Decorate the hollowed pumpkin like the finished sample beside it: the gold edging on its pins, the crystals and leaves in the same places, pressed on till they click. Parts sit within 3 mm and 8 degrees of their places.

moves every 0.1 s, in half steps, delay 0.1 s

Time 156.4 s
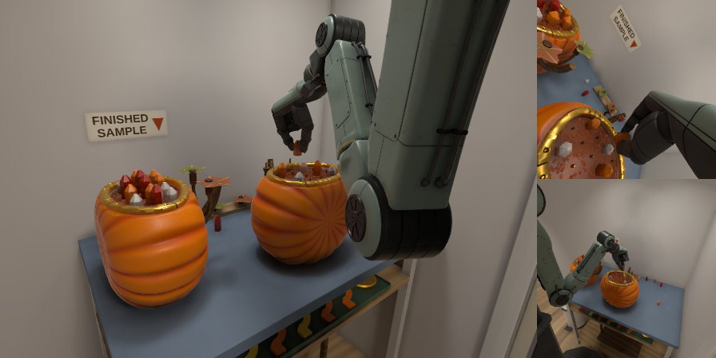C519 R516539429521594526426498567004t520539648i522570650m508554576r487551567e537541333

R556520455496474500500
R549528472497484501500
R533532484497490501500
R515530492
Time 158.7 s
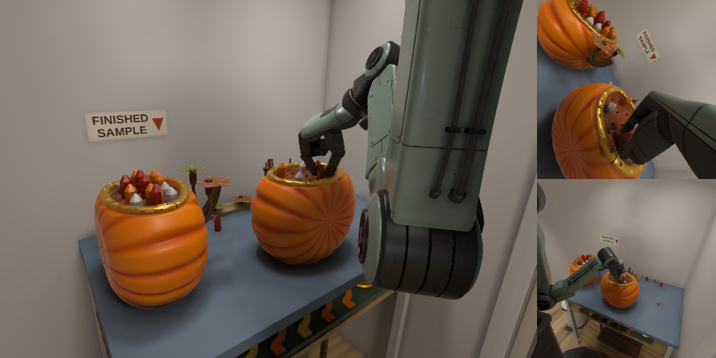C519 R529551417513594531412497547004t519539648i522570650m508554575r487551567e536541318

hold
hold
R501508503t502518495i503482494
R501502503t501508498i501492498
R501502503t500499500i500499500
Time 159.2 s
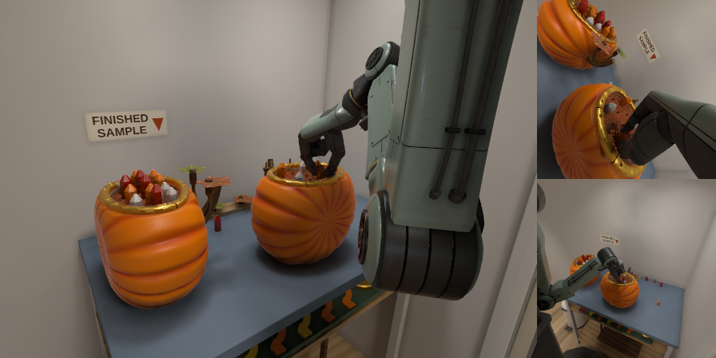C519 R529551417513594531412497547004t519539648i521570650m508554575r487551567e536541318

R501498503i500501500
R503472504500498500500
R502446508500496500500t500500499i500501500
R498436521500488500500t500499499i500501499
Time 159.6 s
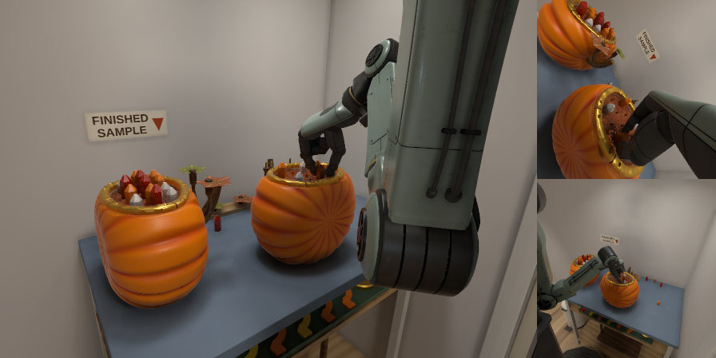C519 R529549417513595530412497547007t519537648i521572651m508554575r487551567e536541320

R487446538498482499500t500498500i499504499m500499505r500498505
R452474552498474499500t500499501i499504500r500498506
R417500558498466499500m500499509r500499506
R395514558501458498500t501501501m500500506r500499507
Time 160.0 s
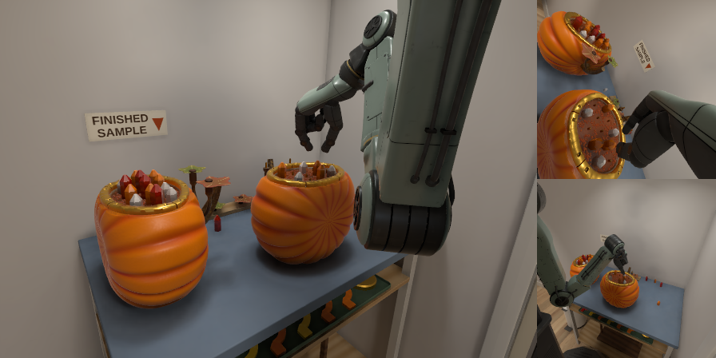C519 R525538425509595531406498535009t519536648i521575650m508553579r487550571e540541338

R390518555501454498500m500501505r500499506
R391522553500454500500m500500503r500499505
R391524553502452501500m500500503r500500503
R391526553502450501500
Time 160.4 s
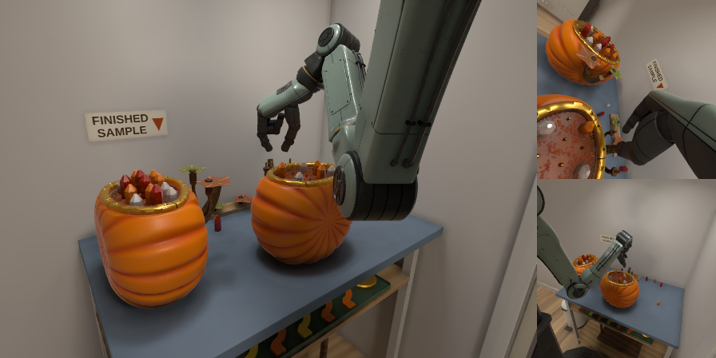C519 R504541436502595532400500507009t519537649i521576650m508553585r487548578e536538354

R391530548502448501500m500500502
R397540541501450503500m500500502
R404548533499454502500
R413560519500456500500
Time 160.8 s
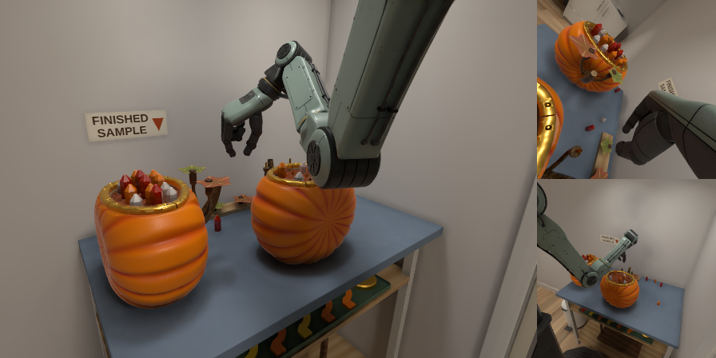C519 R477549448489595530406500465009t519537649i521576650m508553588r487549580e528531371

R421572508502458501500
R430582499501462503500
R439590491501464503500
R450590483501468503500
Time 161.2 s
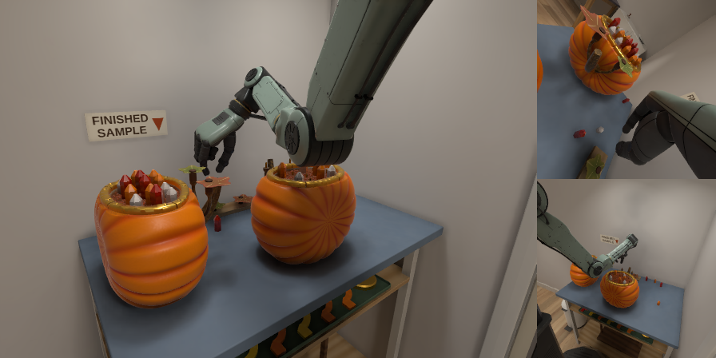C519 R459564450481595525422500437009t519537649i521576650m508553589r487549580e519525380

R461582479502474501500
R470570480502482501500
R477558483502490501500
R481546488502494501500
